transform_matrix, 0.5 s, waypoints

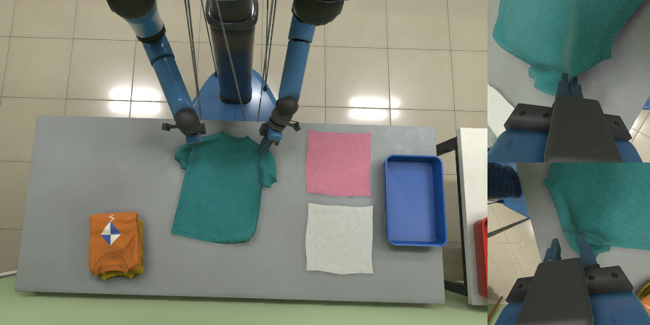R 270 -126 66, 1 1 -100, 98 18 1, 36. L 302 129 36, 54 -32 -78, -84 -9 -54, 6. Base. Camera 600 58 1452, -17 0 -99, -3 100 1
right matrix: -0.184 0.983 0.010 0.270 0.983 0.183 0.015 -0.126 0.013 0.012 -1.000 0.066; gripper: 0.036
left matrix: -0.104 -0.837 0.537 0.302 -0.943 -0.089 -0.321 0.129 0.316 -0.540 -0.780 0.036; gripper: 0.006
base: 0.000 0.000 0.000

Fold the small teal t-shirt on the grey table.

right matrix: -0.189 0.982 0.009 0.270 0.982 0.189 0.012 -0.116 0.011 0.011 -1.000 0.026
left matrix: -0.100 -0.837 0.538 0.301 -0.945 -0.090 -0.315 0.128 0.312 -0.540 -0.781 0.037; gripper: 0.004
